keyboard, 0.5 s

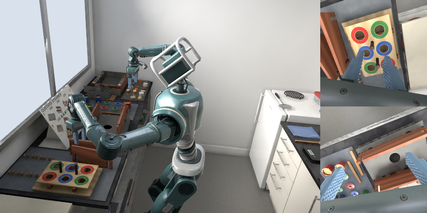R -135 670 1684, 0 100 0, -23 0 -97, 110. L -337 752 1117, 0 100 0, -57 0 -82, 34. Base. Camera 1838, 3 44 90, 100 -6 0

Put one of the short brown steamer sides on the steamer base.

B 4 -7 16.3
